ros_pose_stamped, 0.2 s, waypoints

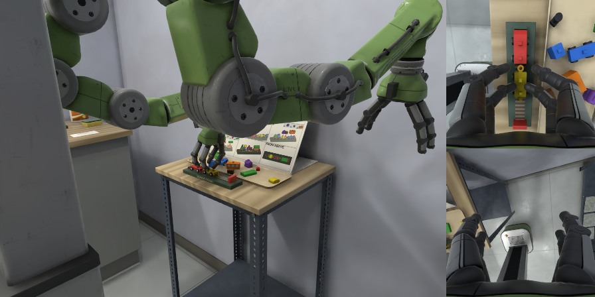R 592 -288 205, 14 9 -99, -19 -97 -12, 126, tips 18 -74 147, 18 74 147, -18 74 147, -18 -74 147. L 468 244 48, 0 27 -96, 100 -1 -1, 34, tips 18 25 147, 18 -25 147, -18 -14 144, -18 14 144. Base. Camera -179 -492 389, 67 68 -28, 70 -71 -4
right_pose: {position: {x: 0.5916, y: -0.2884, z: 0.2049}, orientation: {x: -0.992, y: 0.100, z: -0.063, w: 0.052}}
right_gripper: {position: 0.1261}
right_thumb: {thumb_x: 0.0184, thumb_y: -0.0738, thumb_z: 0.1467}
right_index: {index_x: 0.0184, index_y: 0.0736, index_z: 0.1467}
right_middle: {middle_x: -0.0184, middle_y: 0.0736, middle_z: 0.1467}
right_ring: {ring_x: -0.0184, ring_y: -0.0736, ring_z: 0.1467}
left_pose: {position: {x: 0.4676, y: 0.2436, z: 0.0478}, orientation: {x: -0.703, y: -0.698, z: -0.096, w: 0.100}}
left_gripper: {position: 0.0343}
left_thumb: {thumb_x: 0.0184, thumb_y: 0.0251, thumb_z: 0.1466}
left_index: {index_x: 0.0184, index_y: -0.0252, index_z: 0.1467}
left_middle: {middle_x: -0.0184, middle_y: -0.0138, middle_z: 0.1442}
left_ring: {ring_x: -0.0184, ring_y: 0.0142, ring_z: 0.1443}
base: {forward: 0.0000, left: 0.0000, turn_left: 0.000}

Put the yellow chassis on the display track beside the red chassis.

right_pose: {position: {x: 0.5919, y: -0.2885, z: 0.2047}, orientation: {x: -0.992, y: 0.100, z: -0.063, w: 0.052}}
left_pose: {position: {x: 0.4673, y: 0.2436, z: 0.0443}, orientation: {x: -0.703, y: -0.698, z: -0.096, w: 0.100}}
left_index: {index_x: 0.0184, index_y: -0.0253, index_z: 0.1466}
left_middle: {middle_x: -0.0184, middle_y: -0.0012, middle_z: 0.1383}
left_ring: {ring_x: -0.0184, ring_y: 0.0022, ring_z: 0.1393}
base: {forward: -0.0001, left: 0.0001, turn_left: 0.000}
